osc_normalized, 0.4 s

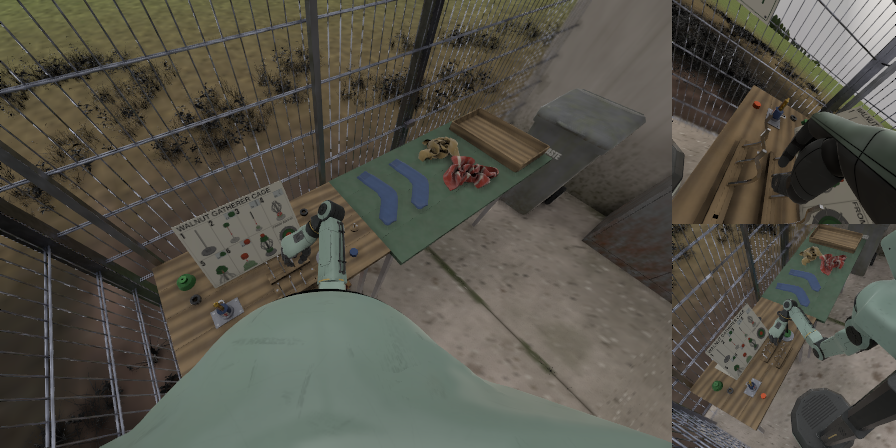R 509 101 133, -5 12 -99, -24 96 13, 4, tips 19 39 148, 21 73 150, 8 53 89, -14 48 79. Base. Camera 100 -8 979, 55 -6 -83, -10 -99 0

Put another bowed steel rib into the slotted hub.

[-0.103, -0.053, -0.212, 0.000, 0.000, 0.000, 0.92, 0.000, 0.000, 0.000, 0.000, 0.000, 0.000, 0.000, 0.000, 0.000, 0.000, 0.000, 0.000, 0.000, 0.000, 0.000]
